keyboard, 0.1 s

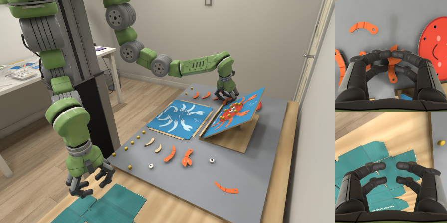R -250 506 408, 0 100 0, 79 0 61, 19, tips 18 -18 131, 18 18 131, -18 18 131, -18 -18 131. L 295 558 995, 23 94 25, 75 0 -67, 0, tips 18 7 131, 18 -7 131, -18 -14 131, -18 14 131. Base. Camera 580, -3 53 85, 100 6 0

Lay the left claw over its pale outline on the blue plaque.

R> x1 L> ring 0 1 0
